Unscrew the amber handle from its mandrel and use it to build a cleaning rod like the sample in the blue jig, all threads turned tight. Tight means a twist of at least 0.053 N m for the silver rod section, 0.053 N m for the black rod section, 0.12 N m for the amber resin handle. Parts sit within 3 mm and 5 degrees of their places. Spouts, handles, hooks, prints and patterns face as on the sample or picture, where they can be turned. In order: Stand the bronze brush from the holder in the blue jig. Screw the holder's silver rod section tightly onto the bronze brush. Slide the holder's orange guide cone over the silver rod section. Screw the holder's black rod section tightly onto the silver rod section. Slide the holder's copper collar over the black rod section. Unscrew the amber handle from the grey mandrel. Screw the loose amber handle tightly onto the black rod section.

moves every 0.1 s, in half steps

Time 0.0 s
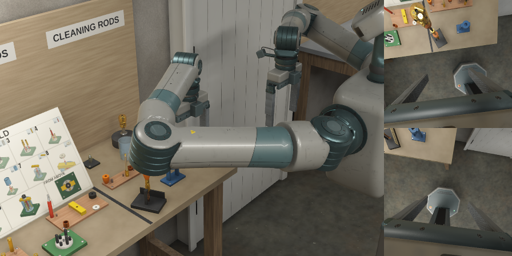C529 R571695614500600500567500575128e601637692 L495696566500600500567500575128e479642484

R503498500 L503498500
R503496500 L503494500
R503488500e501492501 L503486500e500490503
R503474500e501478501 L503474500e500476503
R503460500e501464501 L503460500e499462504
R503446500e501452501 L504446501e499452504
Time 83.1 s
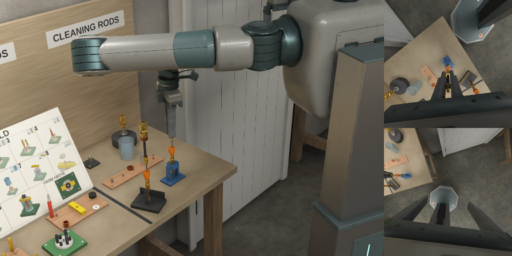C529 R576647652500600500592500539128e637590710 L480713621500600499526499403012e436616556

L504498498501654499500
L504498498501652499500
L503498500500652500500e499490507
L504498498500652500500
L503498500500652500500
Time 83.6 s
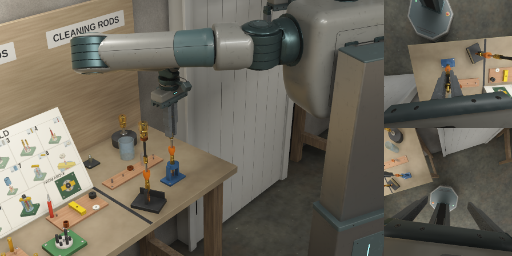C529 R576647652500600500592500539128e637590710 L480713621500600500429500429012e436615556

L503498500500654500500
L503498500500654500500e498488509
L503498500500650500500
L503498500500630500500
L503498500500604500510
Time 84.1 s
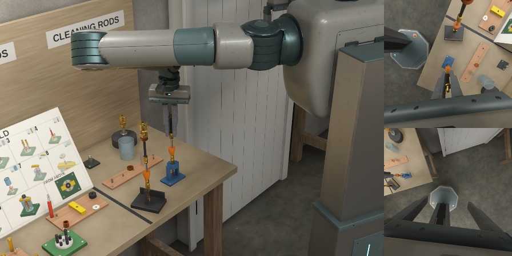C529 R576647652500600500592500539128e637590710 L480713622500600500403500523012e436613557

L501498499500566500500
hold
L503496497500514500500
hold
hold
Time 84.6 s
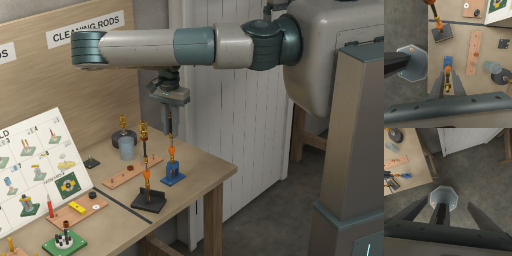C529 R576647652500600500592500539128e637590710 L480713621500600500413500550022e436613557

L503498500
hold
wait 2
L504498498500466500500
L503498497500430500500e499502504
L503498497500392500500
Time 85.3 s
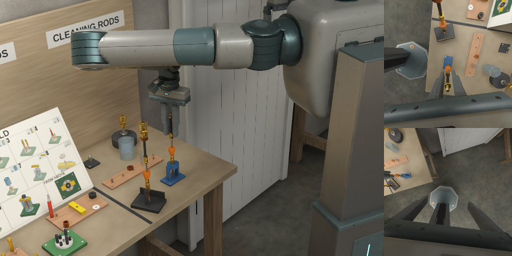C529 R576647652500600500592500539128e637590710 L480713622500600500407500537022e436613557

L501498499500368500500
L503498500500356500500
L503498500500350500500e499506499
L503498500500348500500
L503498500501348501500
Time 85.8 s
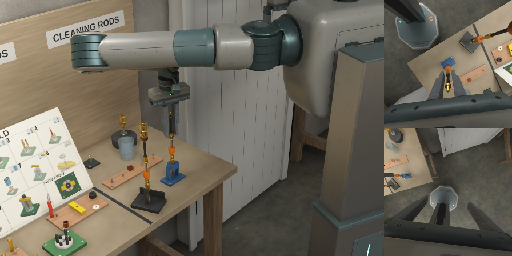C529 R576647652500600500592500539128e637590710 L480713622500600500416500446022e436614556

L504498498499348501500
L503498497499348501500e499504501
L503498497500346500500
L501498499500346500500
L503498500500346500500
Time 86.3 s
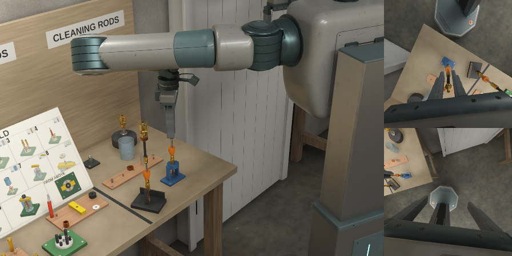C529 R576647652500600500592500539128e637590710 L480713621500600500493500400022e436616555

L503496500500348500500
L503498500499348501500e499508501
L503498500499348501500
L503498497500346500500e500502500
L501498499500346500500
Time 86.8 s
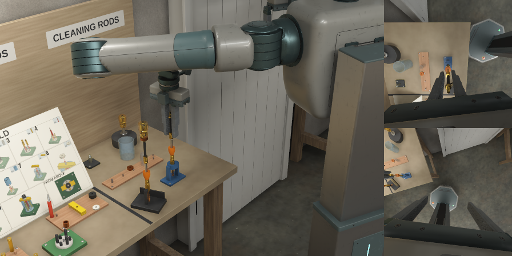C529 R576647652500600500592500539128e637590710 L480713622500600500583500444022e436618555

L503498497500346500500
L503498500500348500500
L504498498500348500500
L503496500500348500500e500504500
L504498498500348500500
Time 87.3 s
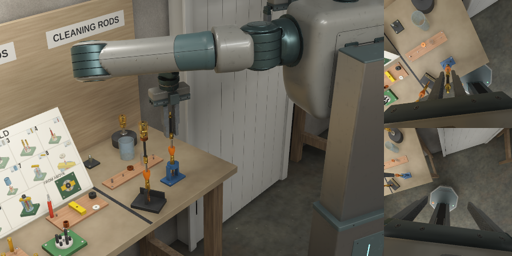C529 R576647652500600500592500539128e637590710 L480713621500600500590500543022e436619554

L503498500500346500500
L503498500500346500500
L501498499500346500500e502504504
L501498499500348500500
L501498499500352500500
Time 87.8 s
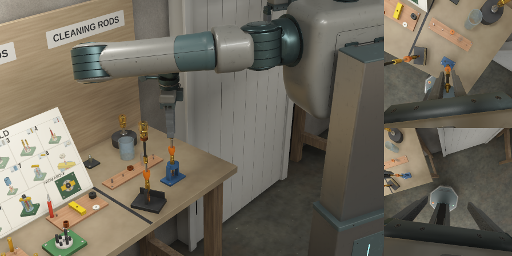C529 R576647652500600500592500539128e637590710 L480713622500600500497500600022e436620553

L504498498500370500500
L504498498500396500500
L504498498500434500500
hold
hold
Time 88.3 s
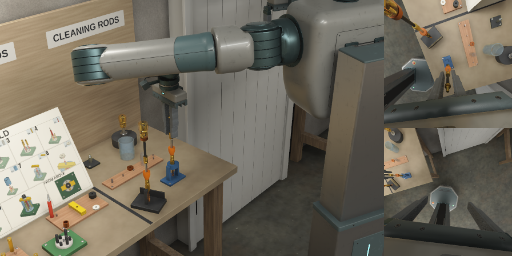C529 R576647652500600500592500539128e637590710 L480713621500600500437500577022e436621553

L501498499500496500486
hold
hold
hold
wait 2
L503498500500534503500
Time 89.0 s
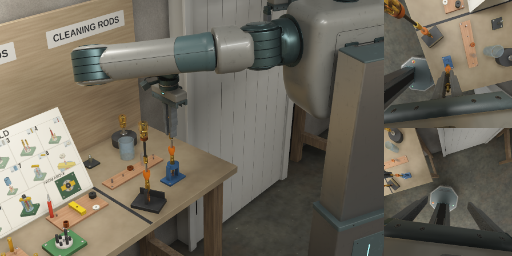C529 R576647652500600500592500539128e637590710 L480713621501600500435500576012e436621553

L503498500500570503500e499496510
L503498500500608503500
L503498500500630500500
L501498499500644500500e499492507
L501498499500650500500
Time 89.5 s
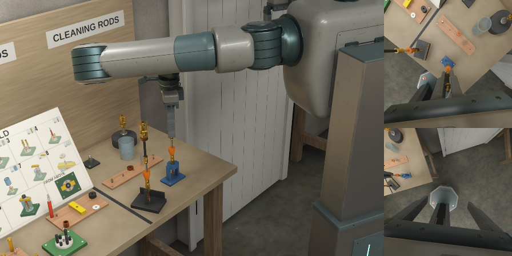C529 R576647652500600500592500539128e637590710 L480713621500600500497500600012e436621553

L501498499501652501500
L503498500501652501500e499492507
L503498500501652501500
L503498500501652501500
L501498501501652501500
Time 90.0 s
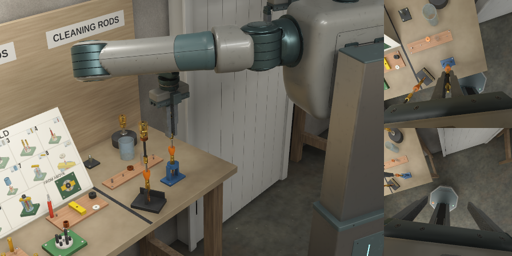C529 R576647652500600500592500539128e637590710 L480713621500600499584500554012e436619554

L501498501501652501500e499490507
L501498501500654500500
L503498500501654499500
L503498500501654499500
L503498500503652500500e500490503
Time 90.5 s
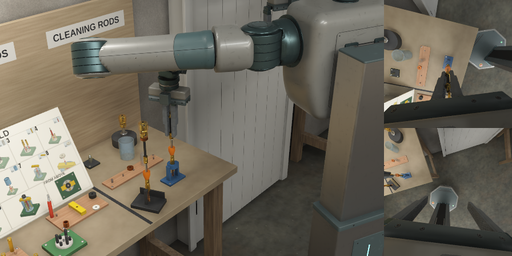C529 R576647652500600500592500539128e637590710 L480713621500600499589500454012e436618555

L503498500503652500500
L504498501501652499500
L504498501501654499500
L504498501501654499500
L504498498501654499500e500490506
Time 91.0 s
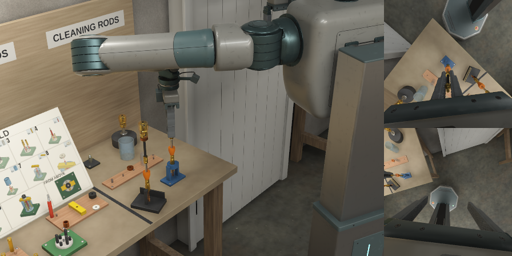C529 R576647652500600500592500539128e637590710 L480713621499600499505499400012e436616556

L504498498501652499500
L504498498501652499500
L504498498500652500500
L504498498500652500500e499490507
L504498498499654499500
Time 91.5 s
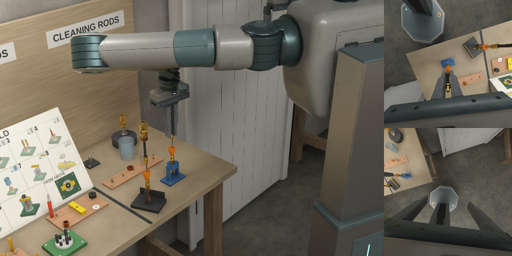C529 R576647652500600500592500539128e637590710 L480713621499600500416500445012e436615556

L503498500499654499500
L503498500499650499500
L501498499500630500500e499490507
L503498497500602500510
L503498497500566500500
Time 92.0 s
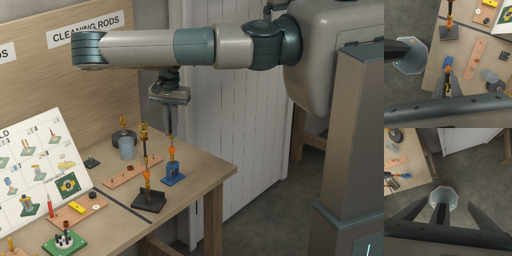C529 R576647652500600500592500539128e637590710 L480713622500600500407500536022e436613557

hold
hold
hold
hold
hold
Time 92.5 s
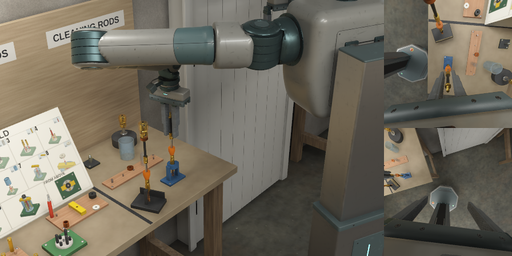C529 R576647652500600500592500539128e637590710 L480714621500600500413500550022e436612557

L503496500500466500500
L503496500500430500500
L503498500500392500500
L501498499500368500500e499506499
L501498499500356500500
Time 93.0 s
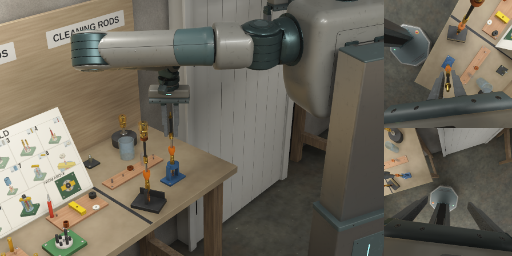C529 R576647652500600500592500539128e637590710 L480713622500600500400500504022e436613557

L501498499501350501500
L504498498500348500500
L504498498500348500500e502508504
L504498498500348500500
L503498500499346501500
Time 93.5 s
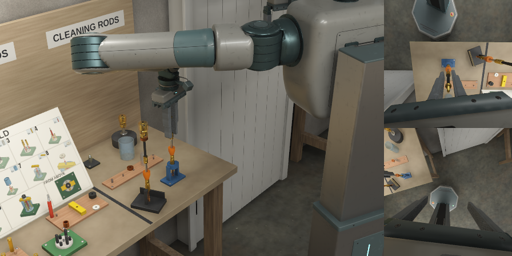C529 R576647652500600500592500539128e637590710 L480713622500600500445500417022e436615556

L501498499499346501500
L501498499500346500500e500504500
L501498499500348500500
L504498498500348500500
L504498498500348500500
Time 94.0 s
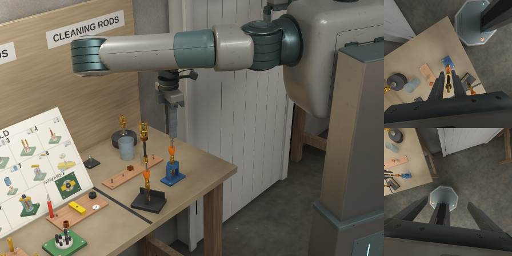C529 R576647652500600500592500539128e637590710 L480713622500600500553500415022e436616555

L504498498500346500500
L503498500500346500500e500506500
L501498499500346500500
L501496499499348501500
L501498499499348501500
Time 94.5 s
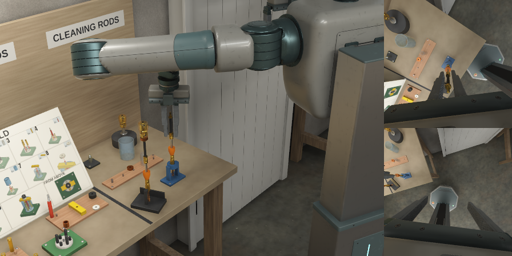C529 R576647652500600500592500539128e637590710 L480713622500600500600500494022e436618554

L504498498500348500500
L503498500500348500500e500506500
L504498498500346500500
L503498500500346500500
L503498500500346500500e502506504
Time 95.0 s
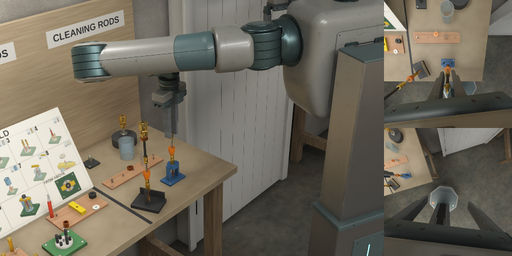C529 R576647652500600500592500539128e637590710 L480713622500600500547500588022e436620554

L501498499500348500500
L501498499500348500500
L503498497500352500500
L504498498501370501500e500502503
L504498498501396501500
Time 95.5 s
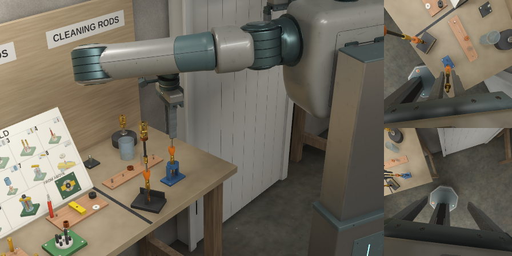C529 R576647652500600500592500539128e637590710 L480713621500600500459500591022e436621553

L503498500500434500500
L503496500500464500500
hold
L501498499500496500486
hold
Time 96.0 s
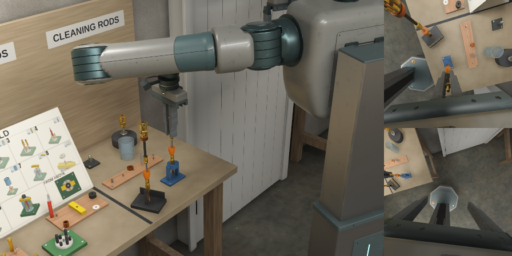C529 R576647652500600500592500539128e637590710 L480713622500600500435500576012e436621553

hold
hold
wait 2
L503498500499536501500
L503498500501574501500
L503498500501612501500
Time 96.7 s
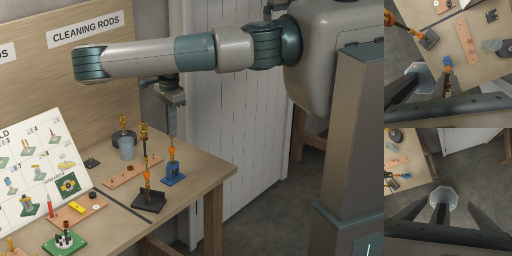C529 R576647652500600500592500539128e637590710 L480713622500600500453500588012e436621553

L501498499501634501500
L501498499501646501500e500492508
L503498500500650500500
L503498500501652501500
L503498500501652501500
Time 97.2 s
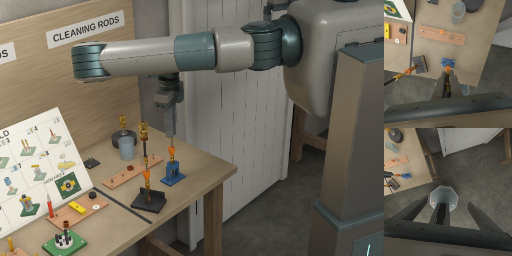C529 R576647652500600500592500539128e637590710 L480713621500600500548500588012e436620554

L503498500501654501500e499492507
L503498500501654501500
L503498500501654501500
L501498501500652500500
L501498501500652500500e499492507
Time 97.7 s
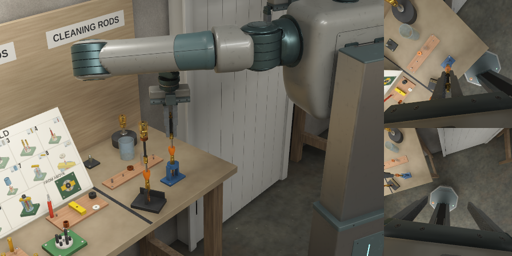C529 R576647652500600500592500539128e637590710 L480713621500600499600500502012e436619555

L503498500501652499500
L503498500501652499500
L503498500503654500500e500492503
L503498500503654500500
L503498500501654499500
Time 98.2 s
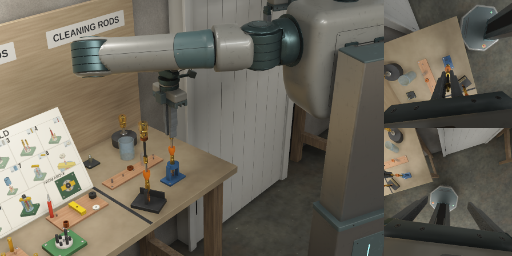C529 R576647652500600500592500539128e637590710 L480713621500600499561500421012e436617555

L503498500501652499500e500490506
L504498501501652499500
L506498500501652499500
L504498498501652499500
L504498498501654499500e499488504
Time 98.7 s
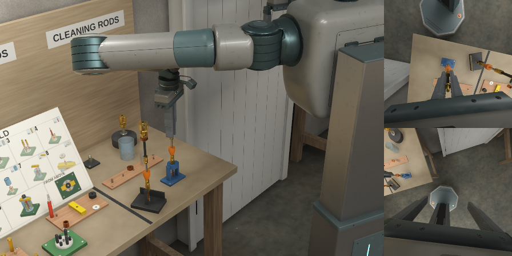C529 R576647652500600500592500539128e637590710 L480714622500600500453500412012e436616556

L504498498501654499500
L504498498500654500500
L504498498500652500500
L504498498500652500500
L503498500500648500500e499490510
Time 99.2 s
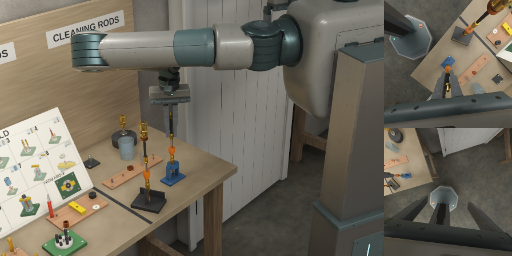C529 R576647652500600500592500539128e637590710 L480714621500600500400500496012e436614557

L503498500500630500500
L501498499500604500510
L501498499500566500500
L501498499500536500500
hold
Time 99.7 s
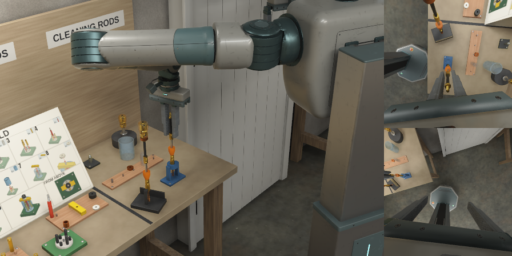C529 R576647652500600500592500539128e637590710 L480714621500600500413500550022e436613557

hold
hold
hold
L503498500500476500500
L503498500500450500500
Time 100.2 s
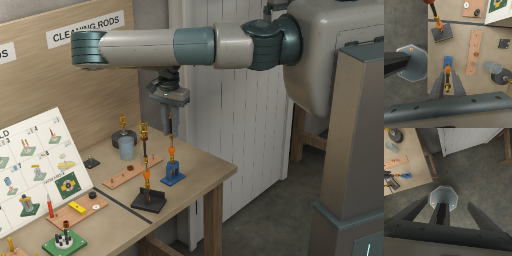C529 R576647652500600500592500539128e637590710 L480714622500600500413500550022e436613557

L504498498500412500500e499504504
L504498498500384500500
L503498497500364500500
L503498497500354500500
L501498499500350500500e500504503
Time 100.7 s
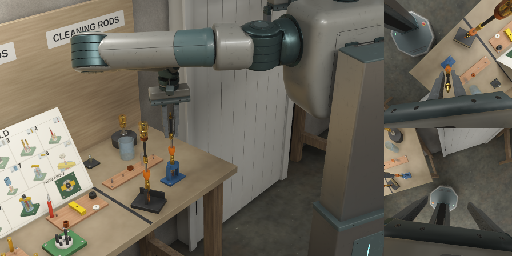C529 R576647652500600500592500539128e637590710 L480714621500600500406500467022e436614556

L503498500500350500500
L503498500500350500500
L504498498499350501500
L503498500499348501500
L503498500500348500500e500508500
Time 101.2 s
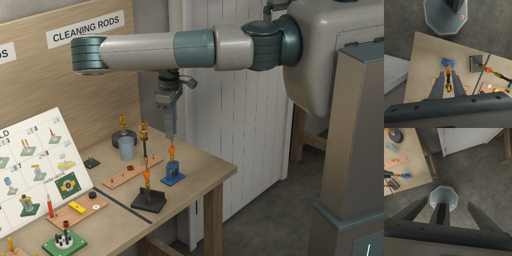C529 R576647652500600500592500539128e637590710 L480714622500600500469500405022e436616556

L501498499500348500500
L503498497500350500500
L503498497500350500500
L503498497500350500500e501506501
L503496500500348500500
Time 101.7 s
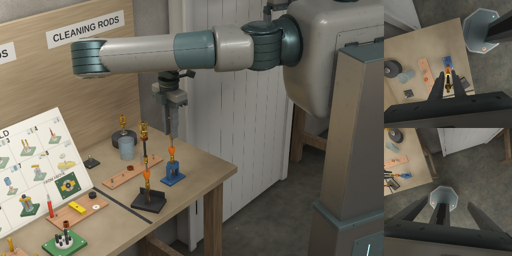C529 R576647652500600500592500539128e637590710 L480714621500600500573500432022e436618555

L503496500499348501500
L503498500499348501500
L503498500500350500500e502508504
L501498499500350500500
L501498499501350501500
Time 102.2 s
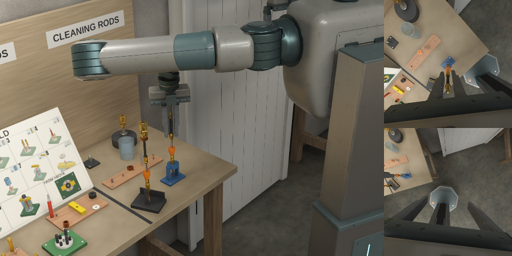C529 R576647652500600500592500539128e637590710 L480714622500600500596500528022e436619554

L503498497500348500500
L504498498500348500500e500504503
L503498500500348500500
L503498500500354500500
L503498500500372500500
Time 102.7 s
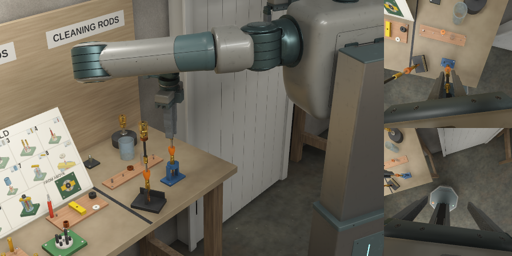C529 R576647652500600500592500539128e637590710 L480714622500600500527500596022e436620554

L504498498500398500500
L504498498500434500500
hold
hold
L501498499501496501486
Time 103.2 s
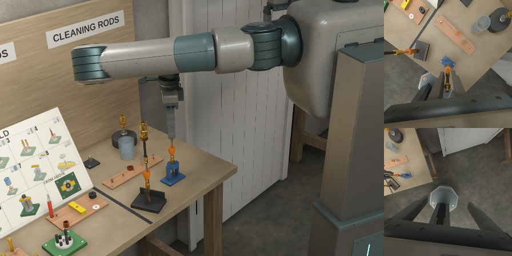C529 R576647652500600500592500539128e637590710 L480714622500600500490500599022e436621553

hold
hold
L503498500500500500500
hold
hold
